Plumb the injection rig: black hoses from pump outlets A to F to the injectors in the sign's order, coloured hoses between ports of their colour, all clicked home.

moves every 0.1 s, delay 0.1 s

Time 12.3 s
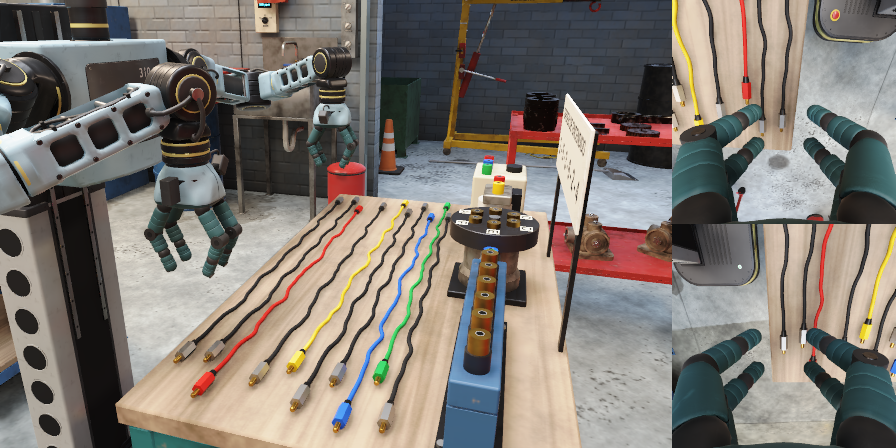C520 R456572417500600500595500470040t519472631i519528631m481528631r481472631e397540375 L501572562500600500403500525040t519529631i519472631m481472631r481528631e448538613

R499508500500499500500t500506500i500494500m500494500r500506500e497498499 L499508500500501500500t500494500i500506500m500506500r500494500e498495502
R499517501t500512500i500488500m500488500r500512500e495496498 L499517500t500488500i500512500m500512500r500488500e496491504
R498525501t500512500i500488500m500488500r500512500 L499525500500502500500t500488500i500512500m500512500r500488500e495493504
R498528502501498499500t500504499i500495499m500495499r500505499 L499529500t500497499i500506498m500506498r500494498
R499529501t500515494i500478491m500478491r500522491 L500530501500502500500t500486495i500523491m500523491r500478491
R499530502500498499500t500506498i500491497m500491497r500509497 L500531500t500495498i500509497m500509497r500491497
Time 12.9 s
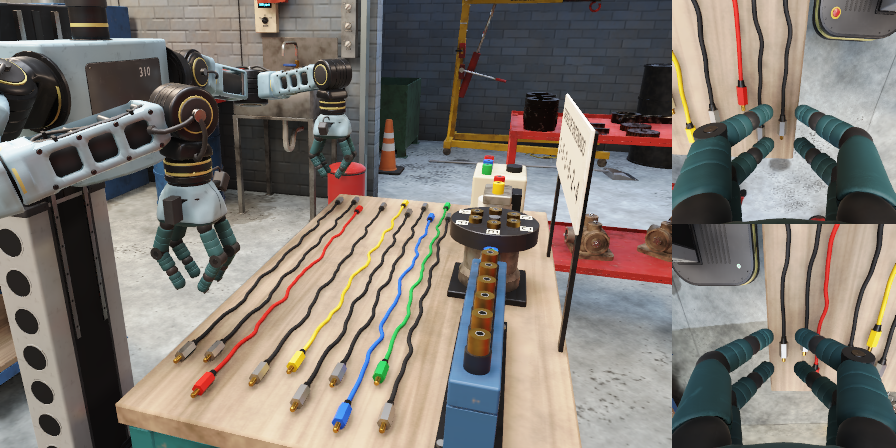C520 R456579418500600500596500471018t519483631i519517631m481517631r481482631e395540375 L502580562500600500404500527018t519517631i519483631m481483631r481517631e447536614

R499530501500498500500t500516493i500476488m500476488r500524488 L500531500500502499500t500483493i500524488m500524488r500476488
R499530502500498500500t500498501i500501501m500501501r500499501 L499530500500502499500t500503503i500492504m500493504r500507504
R499527501t500509497i500486494m500485493r500515493 L498527500t500495499i500508498m500509497r500491497
R499524501t500494503i500507504m500506503r500494503 L499523500t500507503i500491505m500493504r500507504
R499520500t500496502i500505503m500504502r500496502 L499520500t500504502i500492503m500493503
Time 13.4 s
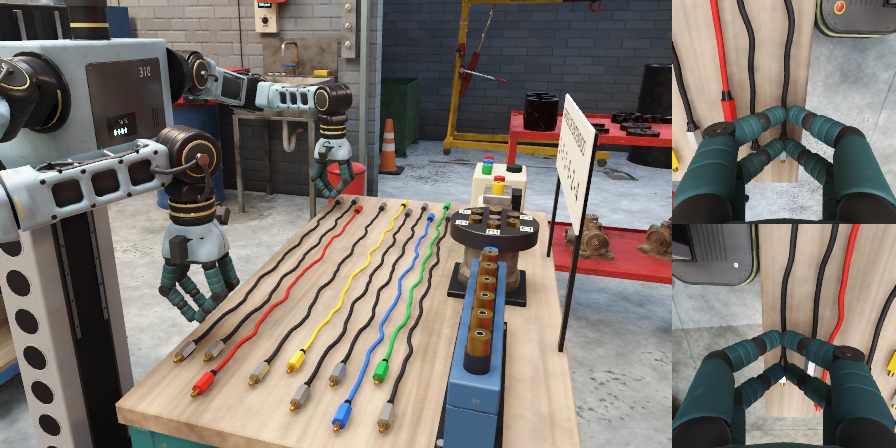C520 R456593418500600500597500474000t519492628i519504627m481506627r481494627e393543376 L502593562500600500404500529000t519509629i519494628m481493628r481507628e445540614

R499518500t500494503i500510504m500508504r500492504 L499518501
R499516500 L499516500m500496501
R499515500m500504502r500496502 L499515500
R499511500t500499500i500502500 L499513500
Rt500504500i500496500m500496500r500504500 Lt500497501i500504501m500504501r500496501
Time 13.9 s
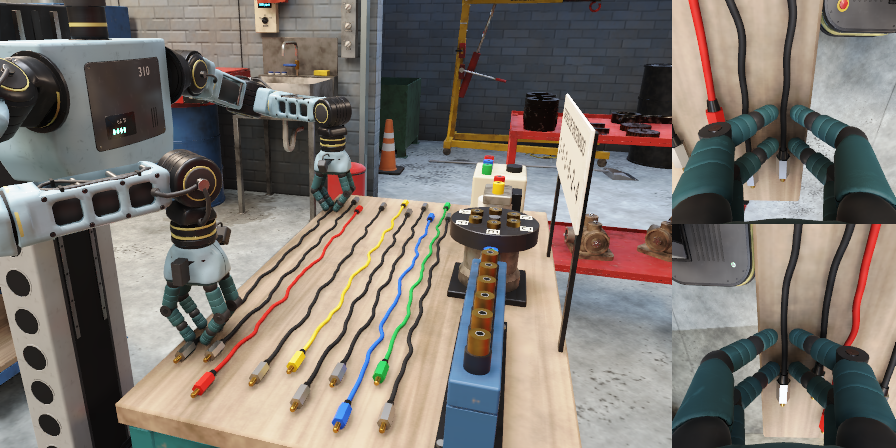C520 R456599418501600500597499474010t519487631i519513631m481512631r481488630e392545376 L502599562501600500404501530010t519513630i519487631m481487631r481512630e445543613

Rm500496501r500503501 Li500504501r500497501
Lt500497501m500504500r500497501
Rt500504500i500496500r500504500 Lt500495500i500506499m500506499r500495500
Rt500504500i500496500m500495500r500504500 Li500506499m500507499r500495500
Rt500504500i500496500m500499499r500504500 Lt500495500r500495500
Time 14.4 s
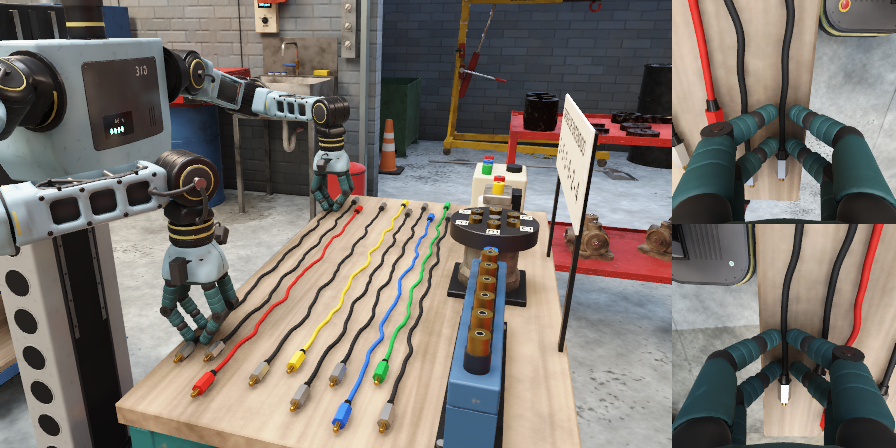C520 R456599419501600499597498475002t519491631i519509631m481513631r481490631e393545376 L501599562501600499405501530008t519511631i519487632m481488631r481509631e445543613

Rt500504500i500495500m500499500r500504500 Lt500495500i500505500r500495500
Rt500505500r500504500 Lt500495500i500505500m500506500r500495500
Rm500499500r500504500 Lt500495500i500506500m500507499r500494500
Rt500506500i500494499r500505500 Lt500494499i500507499m500508499r500493499
Ri500498499r500505500 Lt500493499i500508499m500509499r500498499
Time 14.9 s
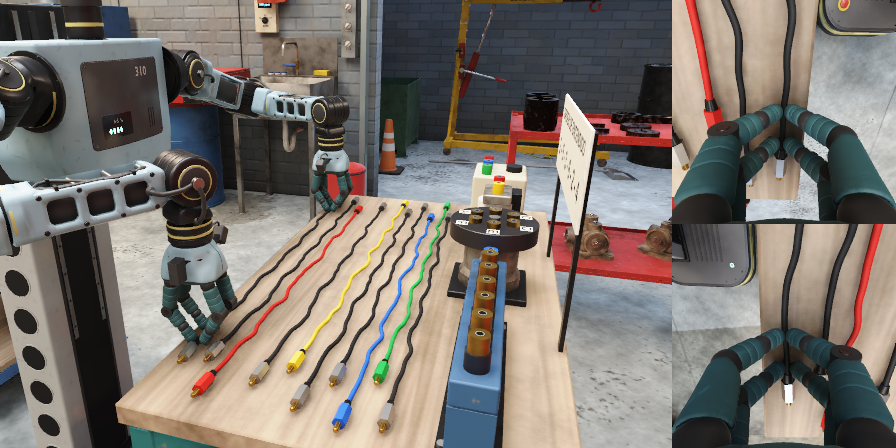C520 R455599419502600501597499474000t519493632i519510632m481514632r481494631e392545376 L501599562501600500405501530000t519508632i519491632m481488633r481507632e445543613

Rt500506499r500506500 Lt500496499i500505498m500506498r500495498
Rt500514492i500477488m500478490r500519489 Lt500483491i500524486m500525486r500475486
Rt500525483i500460473m500461475r500535473 Lt500471481i500540469m500541469r500459469
Rt500533473i500451455m500451458r500543455 Lt500464472i500548454m500549454r500452453
Rt500533474i500452456m500452459r500544456 Lt500465473
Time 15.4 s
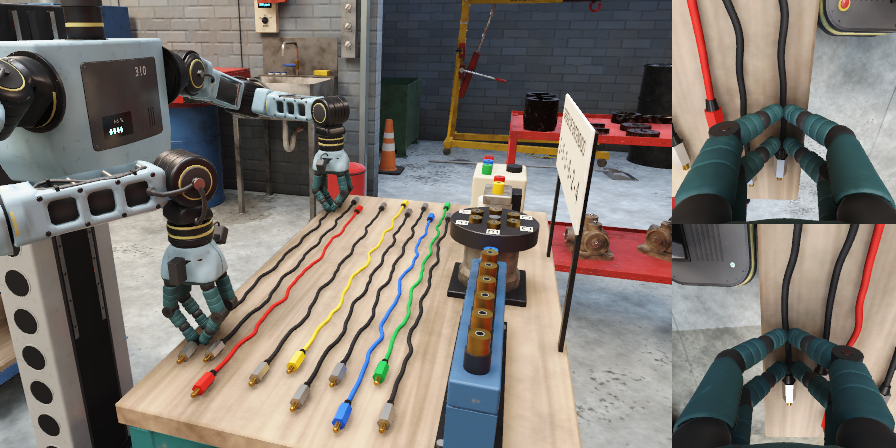C520 R455599419501600500597499474000t519496631i519510632m481514631r481496631e392545376 L501599562501600500404501530000t519506631i519492632m481489632r481507632e445543613

R502508499 L501510500
R502501499 L501503500t500467474
R502490499 L501493500
R502477499 L501480500
R500472500 L500474500
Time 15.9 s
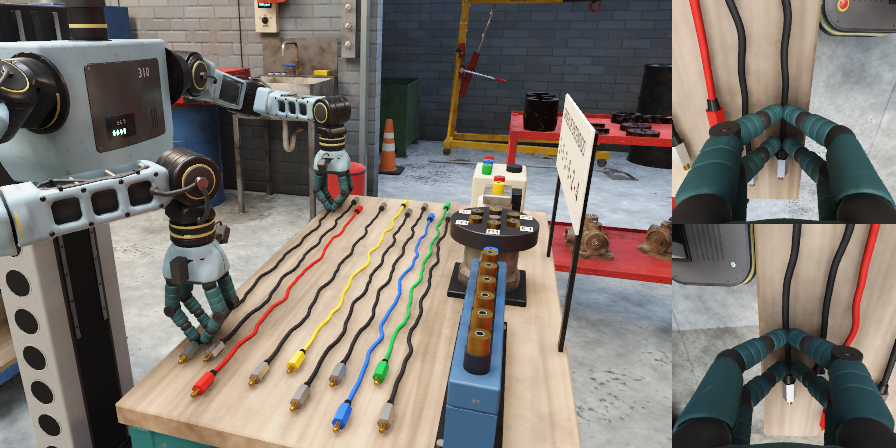C520 R456598418500600500597500474000t519497631i519510631m481514631r481496631e392545376 L502598562500600500404500529000t519505631i519492632m481489632r481507632e445543613

R497480500 L498480500
L497491500
R499498500
R500500500
hold
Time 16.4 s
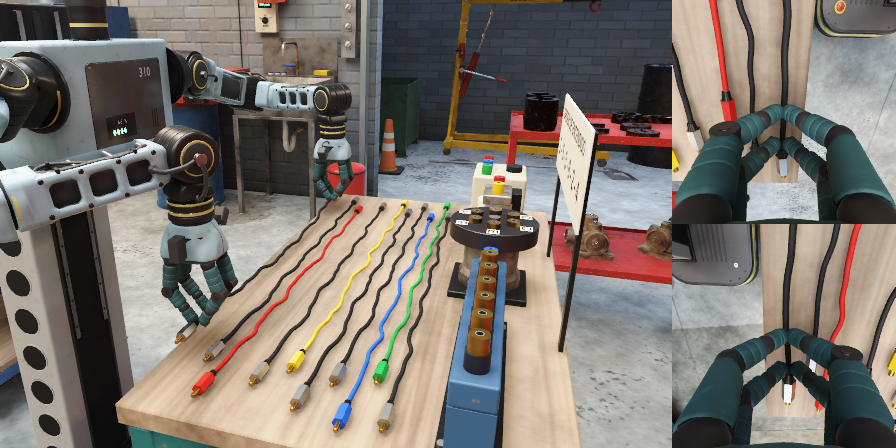C520 R456591418500600500597500474000t519497631i519510631m481514631r481496631e393543375 L502592562500600500404500530000t519505631i519492632m481489632r481507632e445540614

hold
hold
R499501499
hold
hold
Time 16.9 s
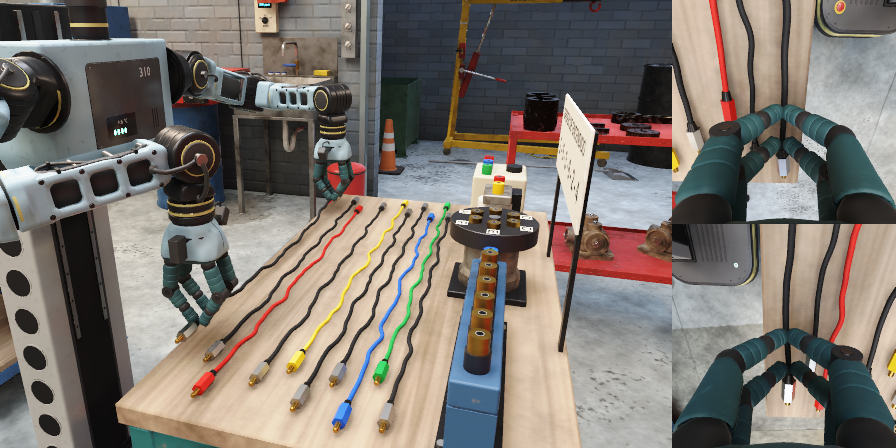C520 R456591418500600500597500474000t519497631i519510631m481514631r481496631e393543375 L502592562500600500404500530000t519505631i519492632m481489632r481507632e445540614

R499501500
hold
hold
R499492500502502499500 L499490500499497500500
R500484499504504499500 L500480499498495501500
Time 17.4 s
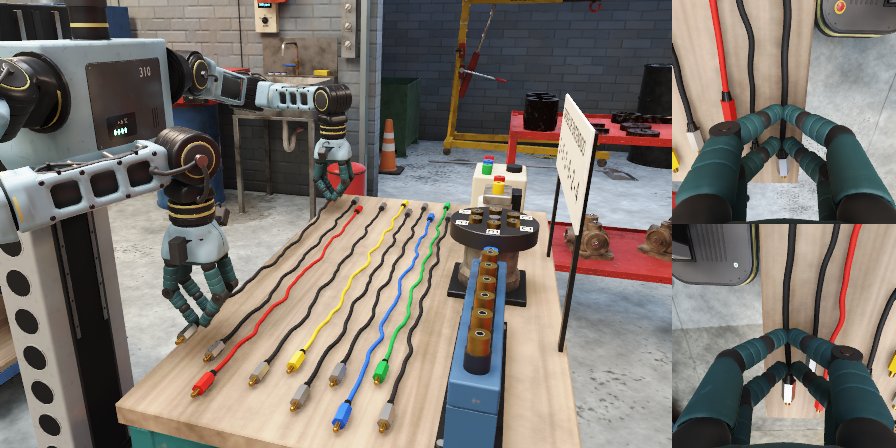C520 R456592418500600500597500474000t519497631i519510631m481514631r481496631e393543376 L502592562500600500404500529000t519505631i519492632m481489632r481507632e445540614

R501475498507508498500 L501469497495491501500
R503470496509510497500 L502464494493488501500
R506466494511513495500 L504460490491485501500
R509464493512514495500 L505459487491483501500e509488499
R512464491513515494500 L508459482490483501500e513492496
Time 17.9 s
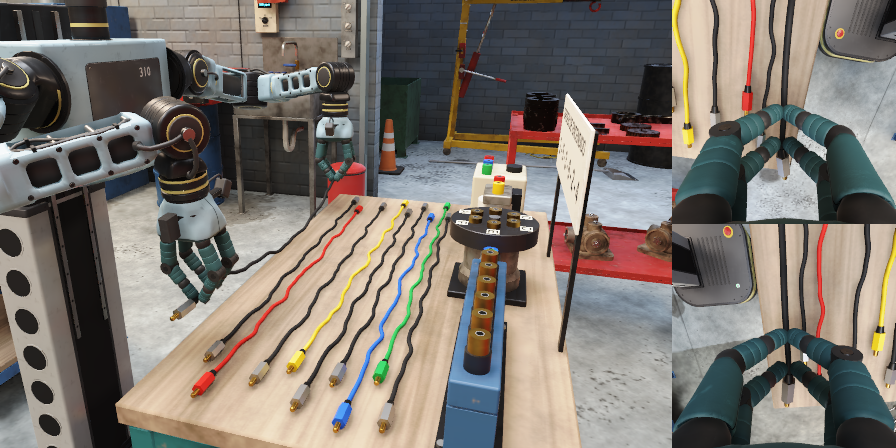C520 R458580417506599512592500461000t519497631i519510631m481514631r481496631e390539374 L503578559499600491401501514000t519505631i519492632m481489632r481507632e447538614

R515464489513515493500 L509461479489483500500
R518465487513515493500 L511463475489483500500
R520466486512515492500 L513466472489483499500e521509486
R522467485512515492500 L515469469488484498500e521506486
R524469484511515491500 L515472468488484497500
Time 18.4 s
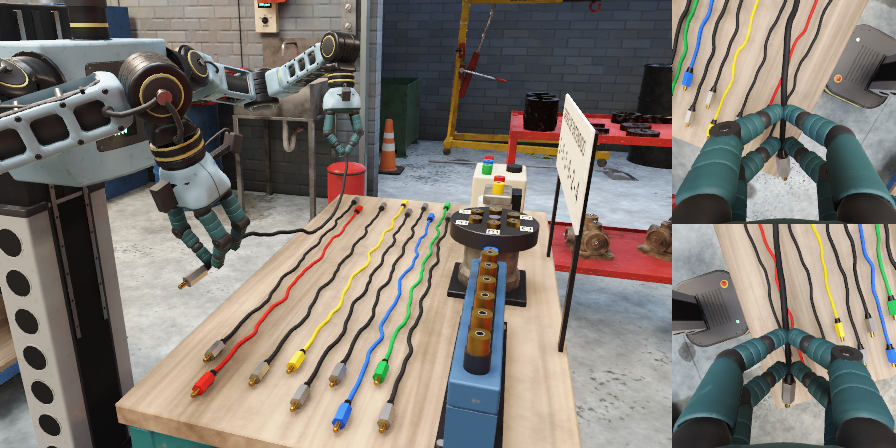C520 R466565412520594528581500442000t519497631i519510631m481514631r481496631e386533373 L508562549503597476401500488000t519505631i519492632m481489632r481507632e453538610

R526470483511516490500e498494499 L516474466488485496500
R527472483510516490500e499495499 L516476465488485496500
R528474482510516489500 L517477464488486495500
R528476481509515489500 L518480463488486494500
R529477480508515488500 L518482463488487494500
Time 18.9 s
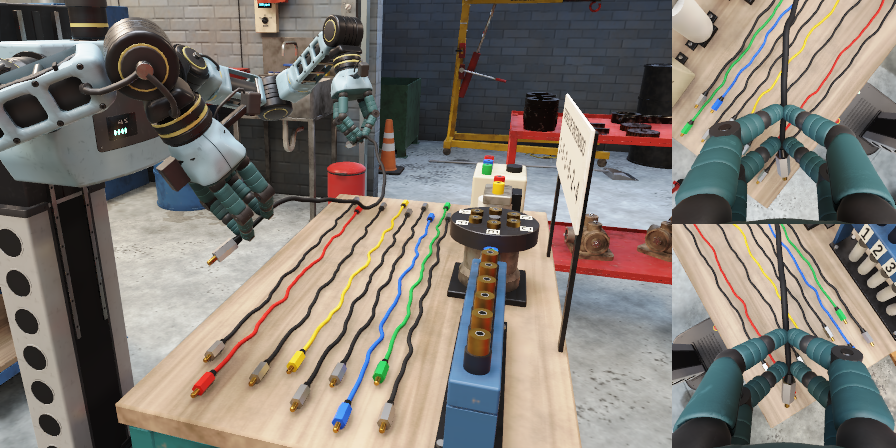C520 R478552405540585535565501424000t519497631i519510631m481514631r481496631e385531372 L516551533515591462406502466000t519505631i519492632m481489632r481507632e463542603

R529479480508515488500 L519483462488487493500
R528481480507515487500 L519485462488488493500
R528483481507516487500 L520486461488489492500
R527484481506516487500 L520488461489489491500
R527486481506516487500 L520490461489489490500
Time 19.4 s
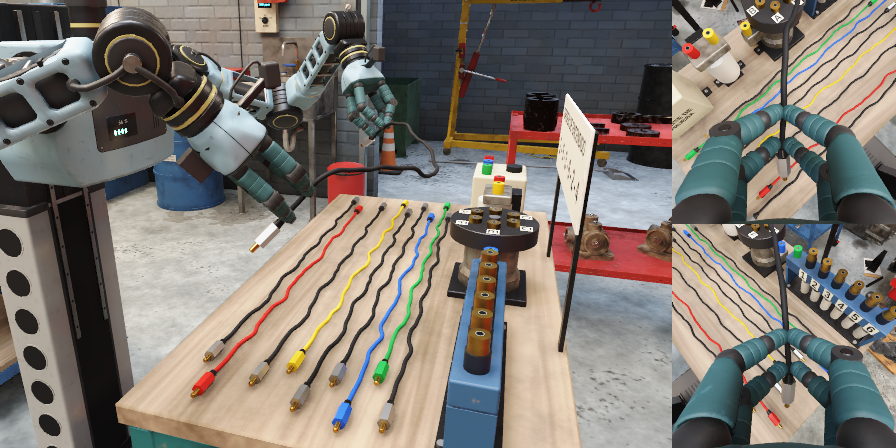C520 R492543396562572533547500412000t519497631i519510631m481514631r481496631e386532372 L525544516532582452414503449000t518505631i519492632m481489632r481507632e470545593

R526488481505515486500 L521491461489490490500e511514473
R525490482504516486500 L521493461489491490500e510515471
R524492482504516485500 L521494461489491489500
R523493483503516485500 L522496461489491489500
R523495483502516485500 L522497462489492488500
